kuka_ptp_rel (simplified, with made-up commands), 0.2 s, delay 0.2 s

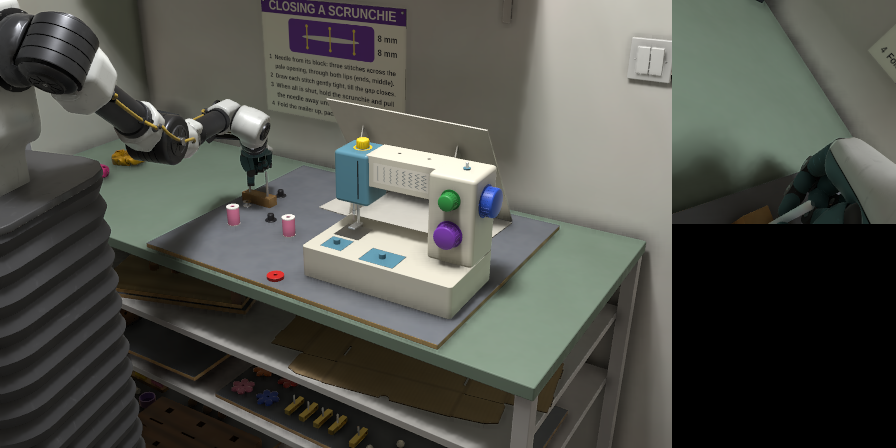R joints 44 -3 43 17 -51 -31, 666 -147 855, 6 3 -100, 90 43 7, 0, tips 18 35 106, 19 53 108, 6 44 71, -10 40 63, -22 40 57. Torso joints 431. Base. Camera -921 -988 1570, 84 33 -42, 35 -94 -2

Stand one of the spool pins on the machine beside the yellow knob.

PTP_REL {A1 -1.22, A2 -0.25, A3 4.70, A4 -0.97, A5 -3.31, A6 1.29}
GRIP(0.2)
SET_index({index_x 0.1, index_y -1.0, index_z -0.2})
SET_middle({middle_x 0.1, middle_y 0.1, middle_z -1.3})
SET_little({little_x -0.1, little_y 1.1, little_z -1.1})
